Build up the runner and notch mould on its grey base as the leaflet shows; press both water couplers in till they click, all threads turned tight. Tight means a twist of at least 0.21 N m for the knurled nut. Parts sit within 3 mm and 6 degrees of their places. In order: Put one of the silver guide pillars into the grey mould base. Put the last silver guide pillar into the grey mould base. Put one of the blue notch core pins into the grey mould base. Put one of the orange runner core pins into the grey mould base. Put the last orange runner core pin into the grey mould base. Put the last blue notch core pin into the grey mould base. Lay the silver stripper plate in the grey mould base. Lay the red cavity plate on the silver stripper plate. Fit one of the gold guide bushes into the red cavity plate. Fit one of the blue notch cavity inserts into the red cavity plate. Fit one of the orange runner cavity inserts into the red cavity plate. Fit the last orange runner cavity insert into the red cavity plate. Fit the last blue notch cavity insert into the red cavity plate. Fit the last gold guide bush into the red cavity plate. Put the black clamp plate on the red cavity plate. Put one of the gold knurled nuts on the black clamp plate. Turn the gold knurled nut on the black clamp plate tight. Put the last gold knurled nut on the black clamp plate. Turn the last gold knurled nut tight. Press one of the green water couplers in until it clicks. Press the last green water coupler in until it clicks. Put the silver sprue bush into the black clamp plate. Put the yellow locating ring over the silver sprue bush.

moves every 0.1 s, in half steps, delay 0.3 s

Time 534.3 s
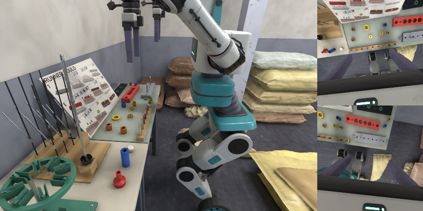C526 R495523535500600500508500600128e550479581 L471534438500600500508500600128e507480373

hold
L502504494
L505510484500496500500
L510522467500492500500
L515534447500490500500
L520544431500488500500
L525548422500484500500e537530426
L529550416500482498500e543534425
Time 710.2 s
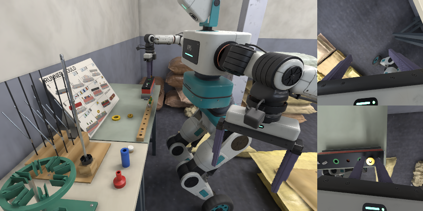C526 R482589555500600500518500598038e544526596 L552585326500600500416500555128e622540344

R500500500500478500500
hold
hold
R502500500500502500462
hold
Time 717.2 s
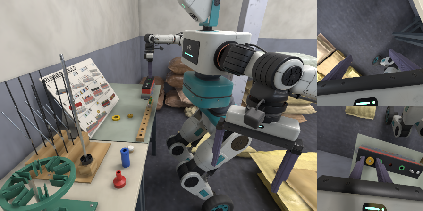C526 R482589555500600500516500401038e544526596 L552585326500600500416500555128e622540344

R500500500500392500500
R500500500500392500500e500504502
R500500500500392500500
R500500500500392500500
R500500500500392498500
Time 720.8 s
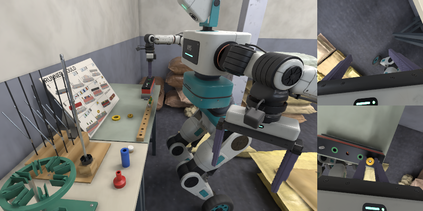C526 R482589555500600500505500600026e545526596 L552585326500600500416500555128e622540344

R500500498500608500500e498504502
R500500498500608500500
R500500498500606500500
R500500498500606500500
R500500498500608500500
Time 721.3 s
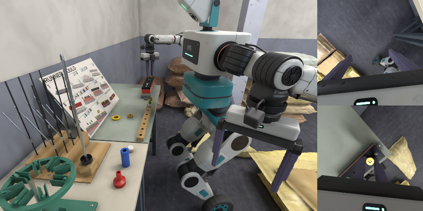C526 R482589555500600500589500546026e545526596 L552585326500600500416500555128e622540344

R500500498500608500500e498504502
R498500498500608500500
R498498498500608500500
R498498498500608500500
R498498498500608502500e500504500 Le498500500
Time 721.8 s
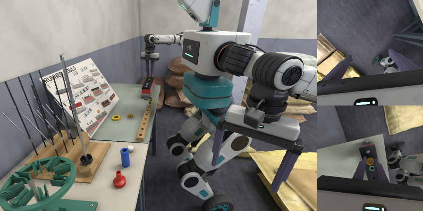C526 R482589555500600500585500448026e545526596 L552585326500600500416500555128e622540344

R498498498500608502500
R498498500500608500500
R498498500500608500500
R498498500500608502500
R498498500502608502500e498504502
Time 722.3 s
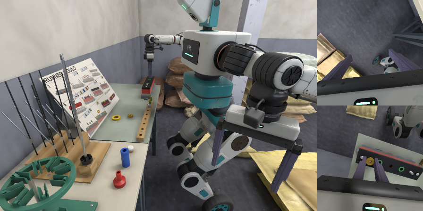C526 R482589555500600500499500400026e544526596 L552585326500600500416500555128e622540344

R498498500502608500500
R498498500500608500500
R500498500500608500500
R500498500500608500500
R500498500500608500500e498504502
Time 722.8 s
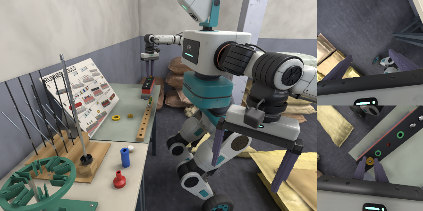C526 R482589555500600500413500450026e544526596 L552585326500600500416500555128e622540344

R500498500500608500500
R500498500500582500500
R500498500500538500500
R500498500500510500500
hold
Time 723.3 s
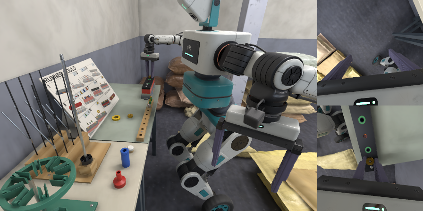C526 R482590555500600500413500549026e544526596 L552585326500600500416500555128e622540344

hold
hold
hold
R500496500
hold
hold
R500496500500500500512
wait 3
R502500500500474500500
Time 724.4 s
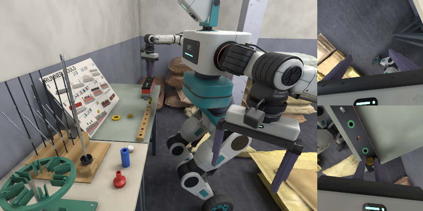C526 R482590555500600500423500563026e544526596 L552585326500600500416500555128e622540344

R502500500500430500500
R500500500500402500500e498504502
R500500500500394500500
R500500500500392500500
R500500500500392500500
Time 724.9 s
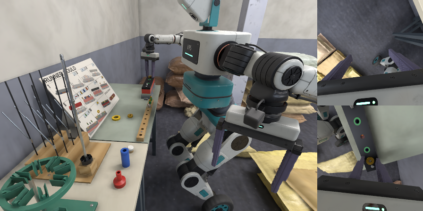C526 R482589555500600500409500542038e545525596 L552585326500600500416500555128e622540344

R500500500500392500500e498504502
R500500500500392500500
R500500500500392500500
R500500500500394500500
R500500500500394500500e500504502
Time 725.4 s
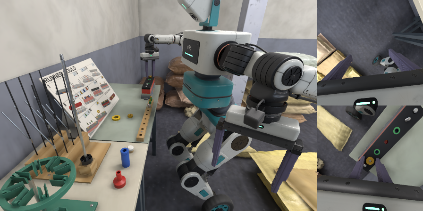C526 R482589555500600500417500444038e544526596 L552585326500600500416500555128e622540344

R500500500500392500500
R500500500500392500500
R500500500500392500500
R500500500498392500500e502502502
R500500500498392500500
